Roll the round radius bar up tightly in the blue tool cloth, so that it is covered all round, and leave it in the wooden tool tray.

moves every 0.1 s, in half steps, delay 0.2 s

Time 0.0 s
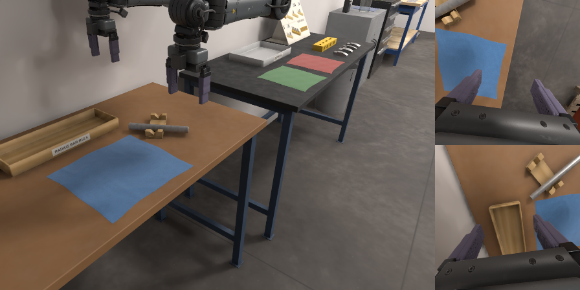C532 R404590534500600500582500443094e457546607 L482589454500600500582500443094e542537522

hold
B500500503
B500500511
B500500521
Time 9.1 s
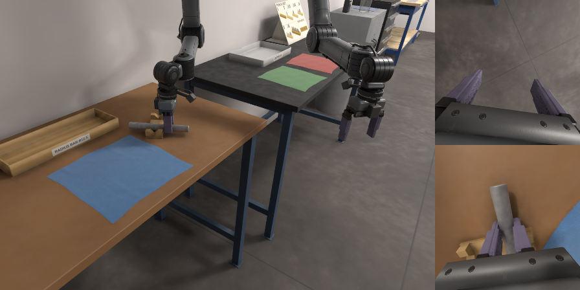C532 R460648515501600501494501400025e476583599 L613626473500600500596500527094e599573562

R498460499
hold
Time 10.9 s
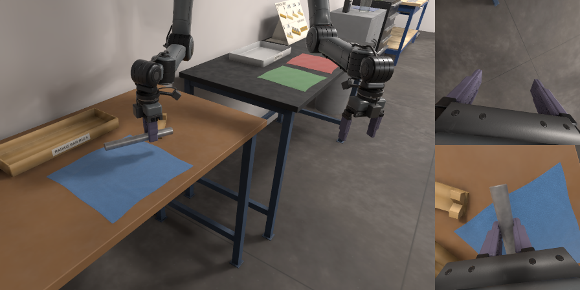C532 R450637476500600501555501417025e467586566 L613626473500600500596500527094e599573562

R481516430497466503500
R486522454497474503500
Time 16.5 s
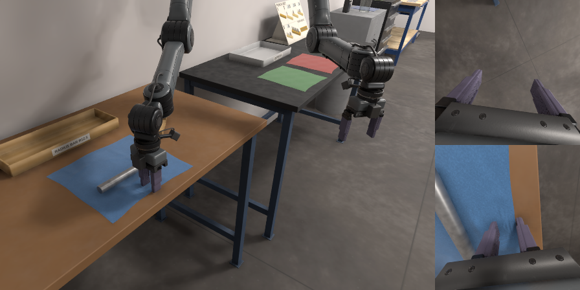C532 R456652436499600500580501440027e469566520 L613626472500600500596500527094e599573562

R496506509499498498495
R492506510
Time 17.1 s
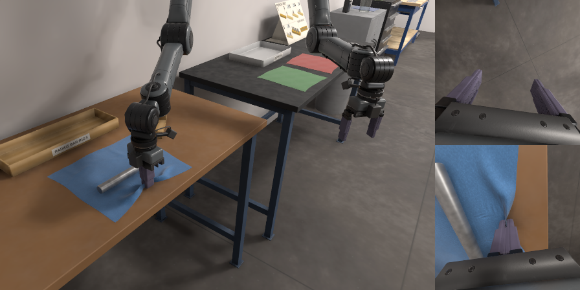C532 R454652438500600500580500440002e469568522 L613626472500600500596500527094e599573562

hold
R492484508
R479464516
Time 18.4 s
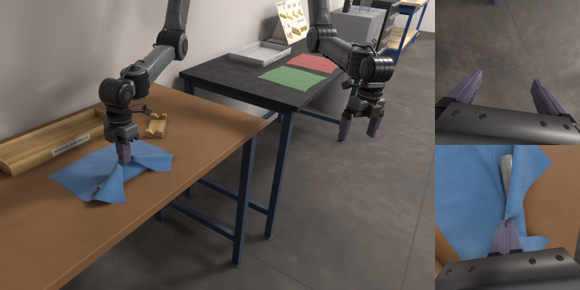C532 R435643452500600500580500440002e463577538 L613626472500600500596500527094e599573562

R498526501
R498518501500502500508
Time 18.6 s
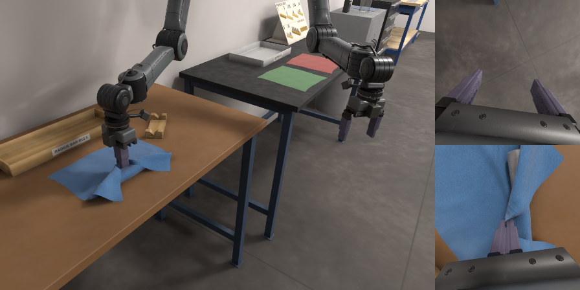C532 R433648454500600500580500440002e462577538 L613626473500600500596500527094e599573562

R498508501
R497500503
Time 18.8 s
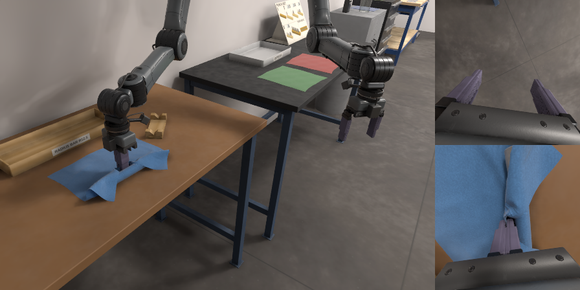C532 R433651454500600500580500440002e462577537 L613626472500600500596500527094e599573562

R497486505
R499468502500498500507
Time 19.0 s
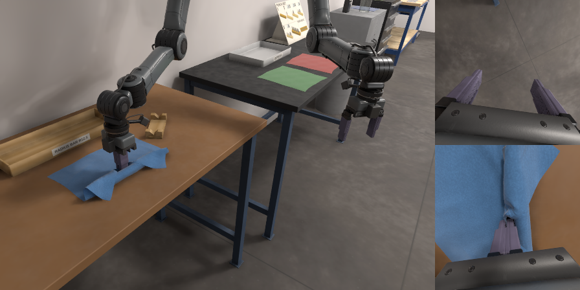C532 R432651454500600500580500440002e462577537 L613626472500600500596500527094e599573562

R501456498500492500500
R507452494500482500540
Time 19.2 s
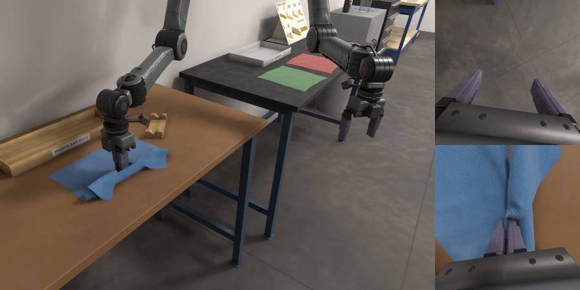C532 R432650455500600500580500440010e462577538 L613626472500600500596500527094e599573562

R514464490500456500540
R521480486500430500535
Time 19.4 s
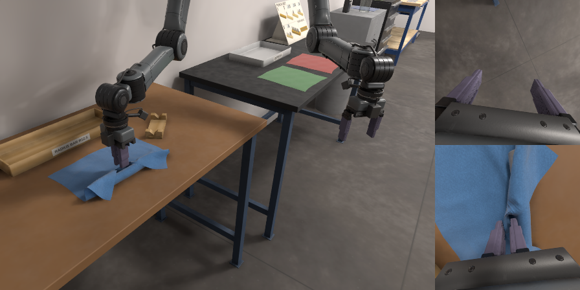C532 R432645454500600500581500442015e462578539 L613626472500600500596500527094e599573562

R528490480500418500500
R531496475500414500500
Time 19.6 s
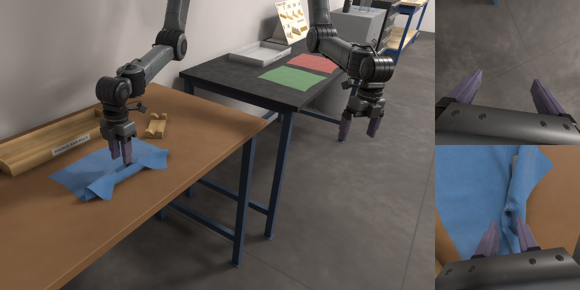C532 R433641453500600500589500455043e462578539 L613626472500600500596500527094e599573562

R531502475500412500500
R529506478500412500500
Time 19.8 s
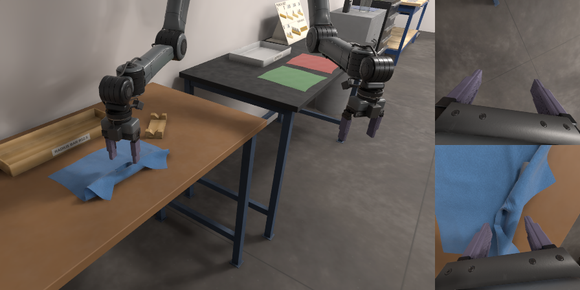C532 R436640451500600500599500485064e461577538 L613626472500600500596500527094e599573562

R526508481500414500500
R523508484499420498500
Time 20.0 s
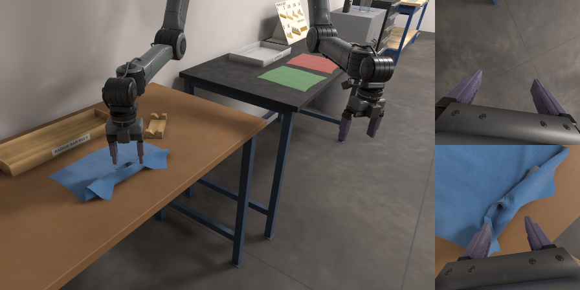C532 R440640448500600500598500520064e461576536 L613626472500600500596500527094e599573562

R515508488499434498500
R511506493500450500500
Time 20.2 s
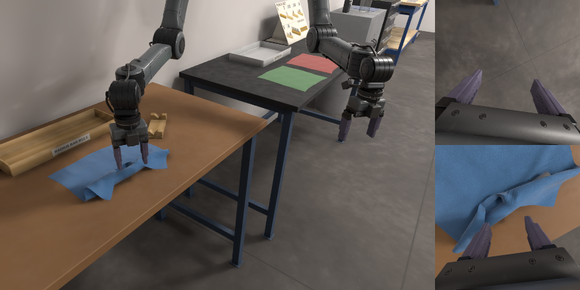C532 R443641446499600500586500551064e460575533 L613626472500600500596500527094e599573562

R505502497500472500500
R502502499
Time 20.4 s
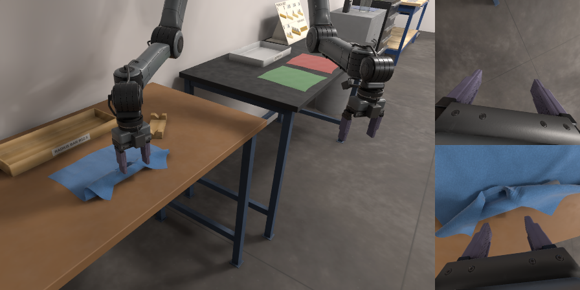C532 R445642445500600500569500572064e459573531 L613626472500600500596500527094e599573562

hold
hold
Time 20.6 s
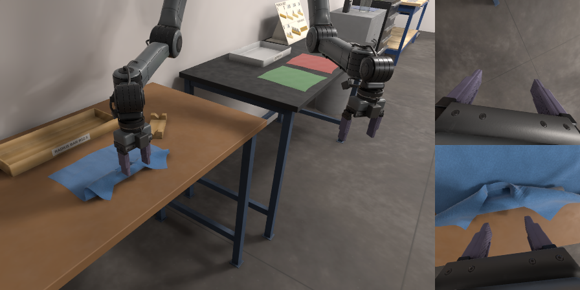C532 R445642444500600500560500580064e458573531 L613626472500600500596500527094e599573562

R498524501
R495548503
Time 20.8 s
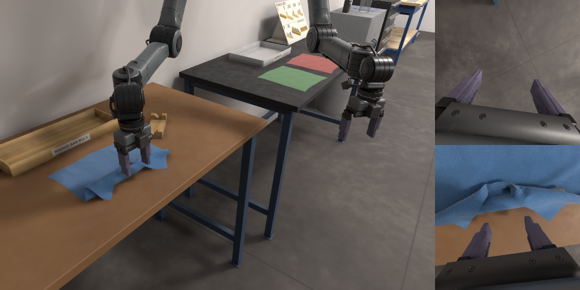C532 R445642444500600500560500580064e458573531 L613626472500600500596500527094e599573562

R490544509
R486526510
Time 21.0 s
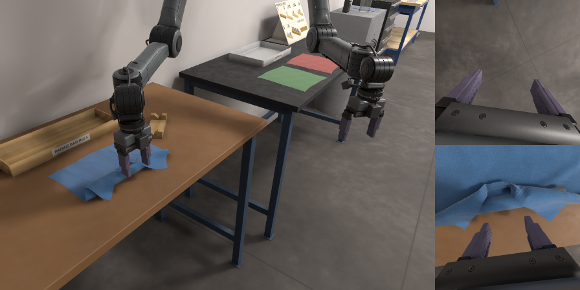C532 R445644444500600500560500580064e458572530 L613626472500600500596500527094e599573562

R482502511
R477482516
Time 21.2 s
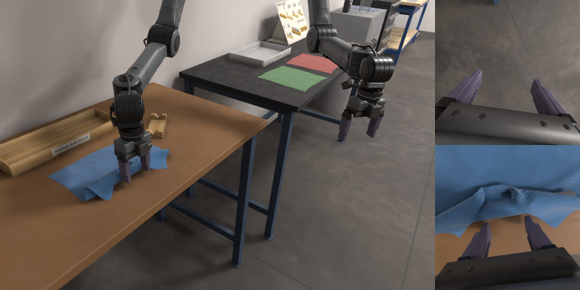C532 R444650445500600500560500580064e456572530 L613626472500600500596500527094e599573562

R471478522
R464484526
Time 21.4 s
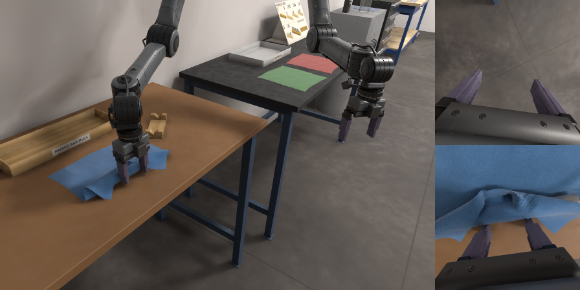C532 R443650446500600500560500580064e456572531 L613626472500600500596500527094e599573562

R460492529
R457498532
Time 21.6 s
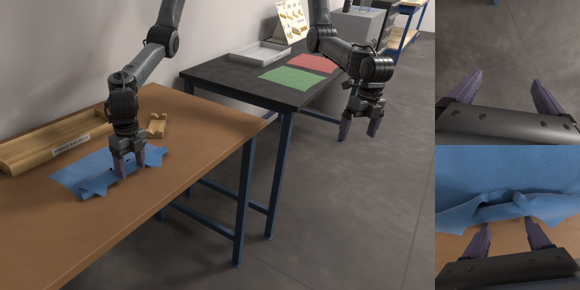C532 R439648449500600500560500580064e455574534 L613626472500600500596500527094e599573562

R456504537
R455508539
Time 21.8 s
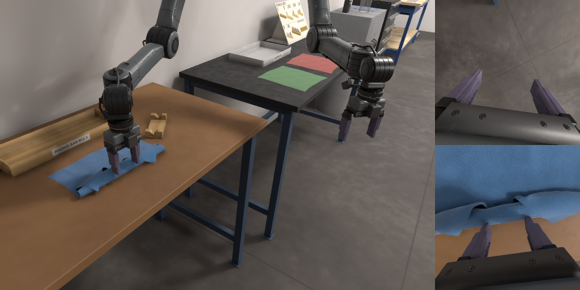C532 R435646452500600500560500580064e454575536 L613626472500600500596500527094e599573562

R456508537
R461506533
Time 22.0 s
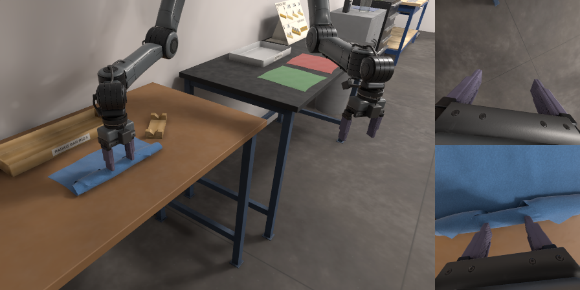C532 R430646455500600500560500580064e453576539 L613626472500600500596500527094e599573562

R474494526
R490480511500500500516
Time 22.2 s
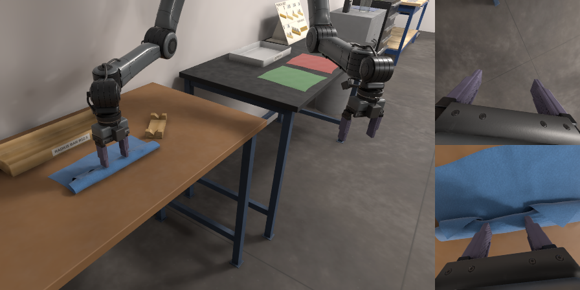C532 R425646459500600500560500580064e452577541 L613626472500600500596500527094e599573562

R519478485
R544484465
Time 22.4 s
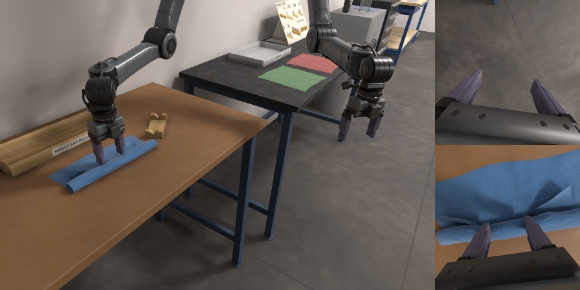C532 R421645462500600500560500580064e452578543 L613626473500600500596500527094e599573562

R550494464
R544502470
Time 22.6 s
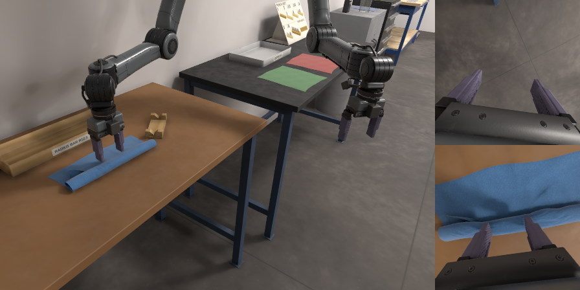C532 R423643461500600500560500580065e453578542 L613626473500600500596500527094e599573562

R524504483
hold
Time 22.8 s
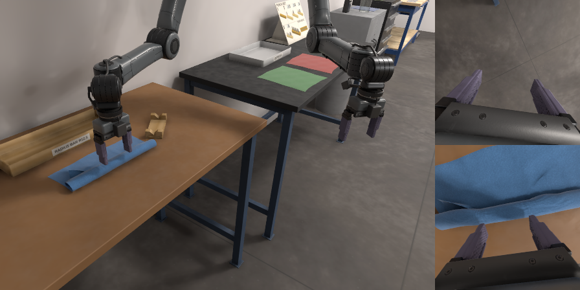C532 R429642457500600500560500580080e455577540 L613626472500600500596500527094e599573562

hold
hold
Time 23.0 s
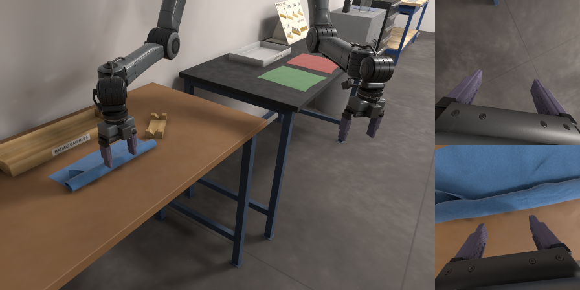C532 R432642455500600500560500580080e455576538 L613626472500600500596500527094e599573562

R501526498
R501548498
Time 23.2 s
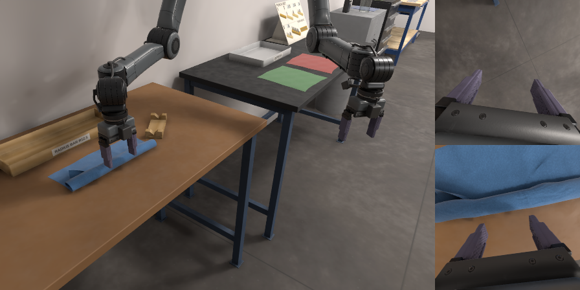C532 R432642455500600500560500580080e455576538 L613626472500600500596500527094e599573562

R495544503
R488526509
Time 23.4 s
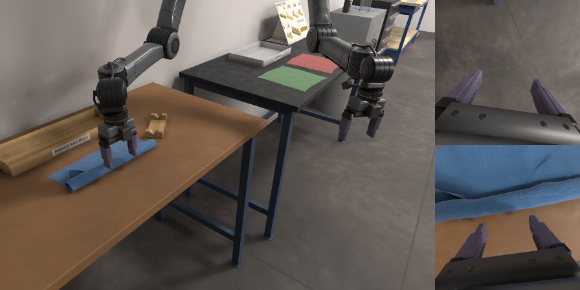C532 R432644454500600500560500580080e454576538 L613626472500600500596500527094e599573562

R483502513
R479482516
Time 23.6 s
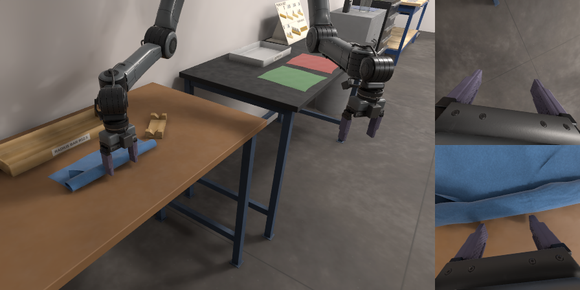C532 R432650455500600500560500580080e452575538 L613626472500600500596500527094e599573562

R474478519
R466482526
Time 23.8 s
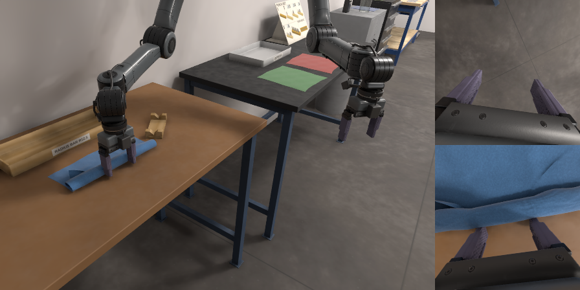C532 R430650456500600500560500580080e452576539 L613626472500600500596500527094e599573562

R462490529
R458498530
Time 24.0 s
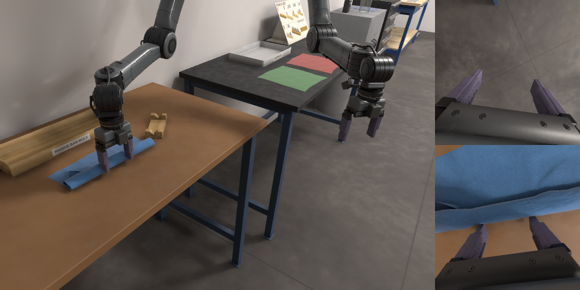C532 R427648458500600500560500580080e452577541 L613626472500600500596500527094e599573562

R457502532
R456506537
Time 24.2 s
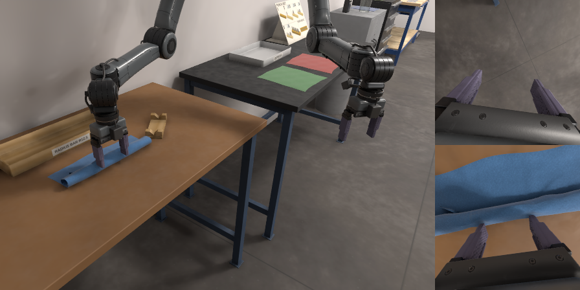C532 R423646461500600499560500580080e451577542 L613626472500600500596500527094e599573562

R458508536
R461506533
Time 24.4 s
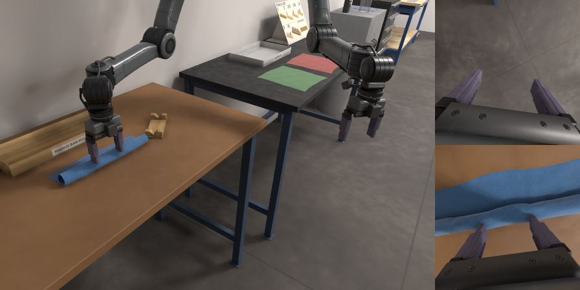C532 R418645464500600499560501580080e450578544 L613626472500600500596500527094e599573562

R473494524
R490480511
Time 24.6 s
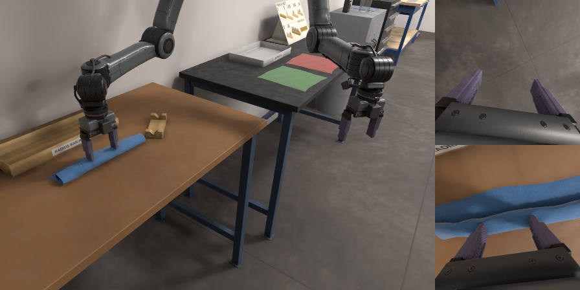C532 R413645468500600499560501580080e449578546 L613626472500600500596500527094e599573562

R517478487
R539484469
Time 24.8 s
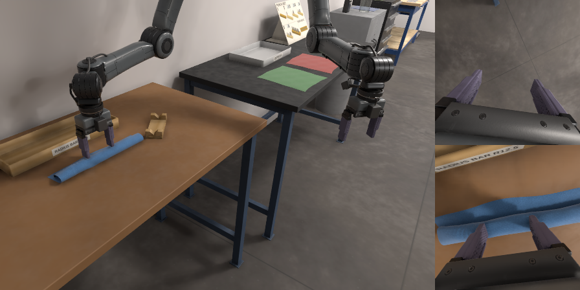C532 R409645471500600500560500580080e448578547 L613626472500600500596500527094e599573562

R548496464
R542504470
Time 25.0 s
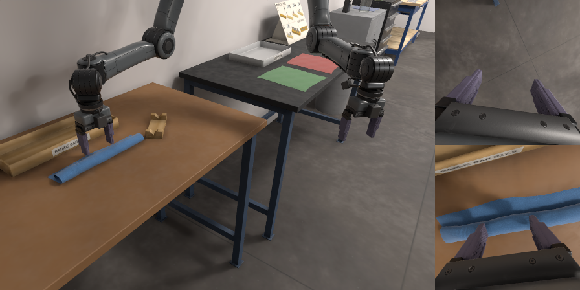C532 R411642470500600500560500580080e450578546 L613626473500600500596500527094e599573562

R524504483
hold
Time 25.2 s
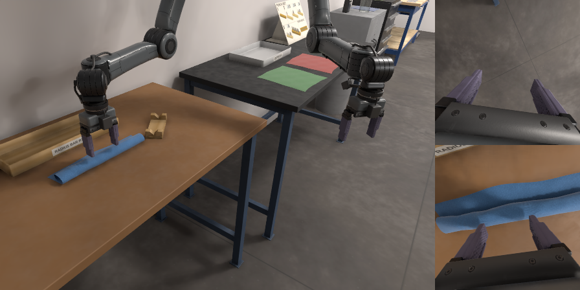C532 R416642466500600500560500580080e452578544 L613626472500600500596500527094e599573562

hold
hold
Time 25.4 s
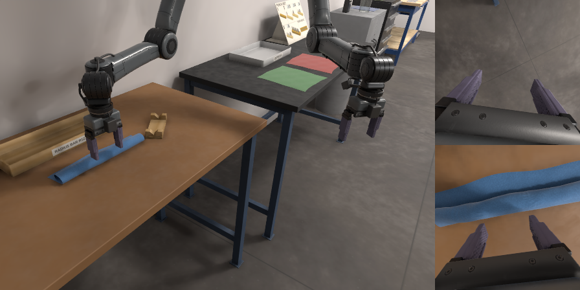C532 R419642464500600500560500580080e452578543 L613626472500600500596500527094e599573562

R505526497
R509548494
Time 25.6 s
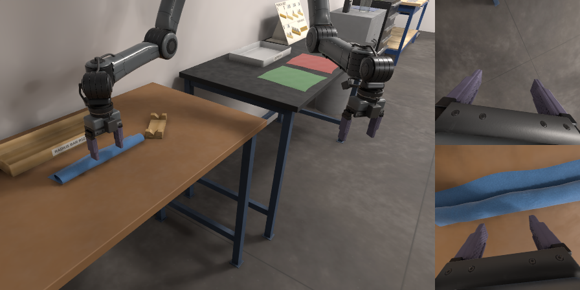C532 R419642464500600500560500580080e452578543 L613626472500600500596500527094e599573562

R500544500
R489526507
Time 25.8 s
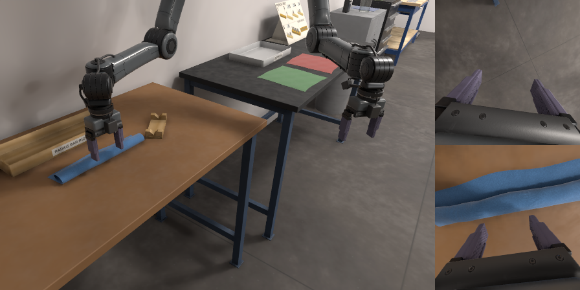C532 R420644463500600500560500580080e451578543 L613626472500600500596500527094e599573562

R481502513
R476482517
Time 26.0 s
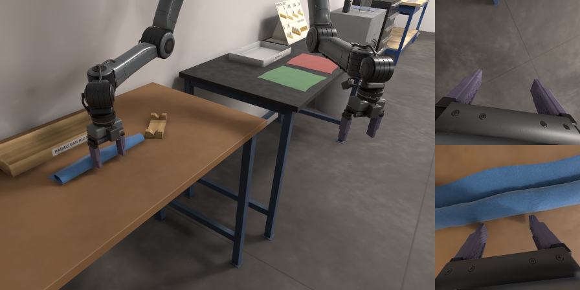C532 R420650463500600500560500580080e449577543 L613626472500600500596500527094e599573562

R470476520
R466480526
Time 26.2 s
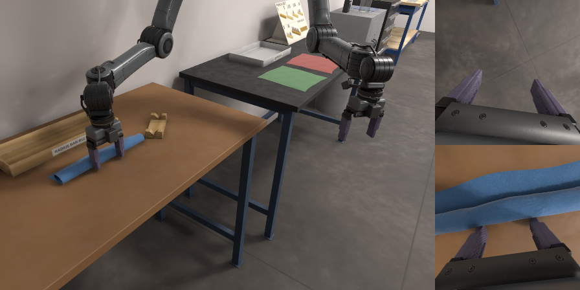C532 R418650465500600500560500580080e448577544 L613626472500600500596500527094e599573562

R461490531
R457500534
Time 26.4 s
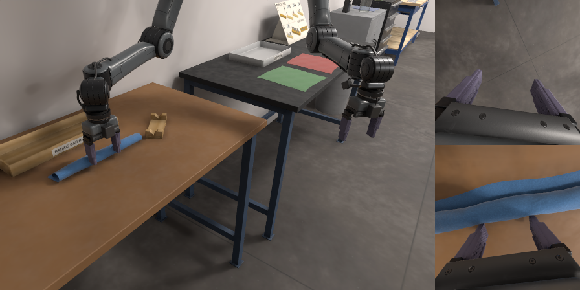C532 R415647467500600499560500580080e448578545 L613626472500600500596500527094e599573562

R454504537
R456506537
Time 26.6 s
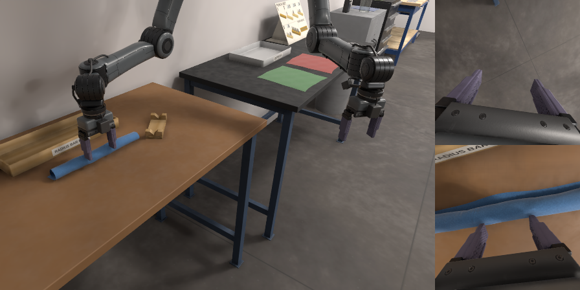C532 R411646470500600499560501580080e448578547 L613626472500600500596500527094e599573562

R457506534
R459504534
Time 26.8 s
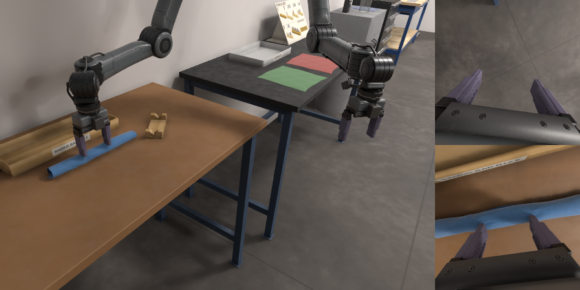C532 R406645474500600500560500580080e447578548 L613626472500600500596500527094e599573562

R473492524
R490480511502504499490
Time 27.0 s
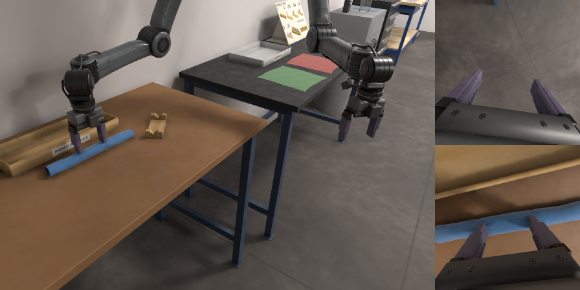C532 R401645477500600500560500580080e445578549 L613626472500600500596500527094e599573562

R501478498502528499490
R503484495500558500478
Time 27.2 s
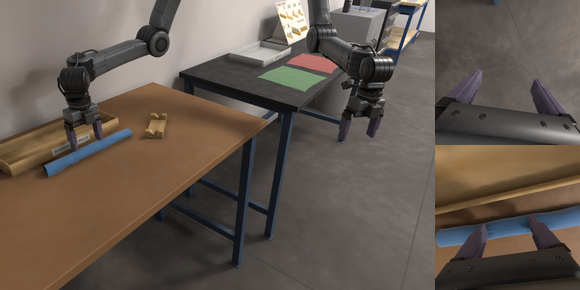C532 R397645480500600500560500580080e444578550 L613626473500600500596500527094e599573562

R505494497500578500500
R507500496500588500500
